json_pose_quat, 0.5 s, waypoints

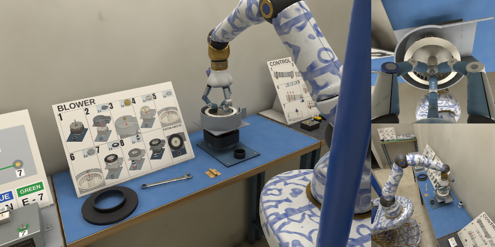R 540 93 983, 0 -2 -100, -48 -88 2, 22, tips 0 -20 132, 17 9 132, -16 10 132. Base. Camera -359 518 1351, 88 -28 -39, -33 -94 -7
{"arm": {"position": [0.540, 0.093, 0.983], "rotation": [0.008, 0.969, -0.245, 0.000], "gripper": 0.022, "thumb": [0.000, -0.020, 0.132], "index": [0.017, 0.009, 0.132], "middle": [-0.016, 0.010, 0.132]}, "base": [0.000, 0.000, 0.000]}

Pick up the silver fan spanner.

{"arm": {"position": [0.540, 0.093, 0.993], "gripper": 0.036, "thumb": [0.000, -0.027, 0.132], "index": [0.023, 0.013, 0.132], "middle": [-0.023, 0.013, 0.132]}}
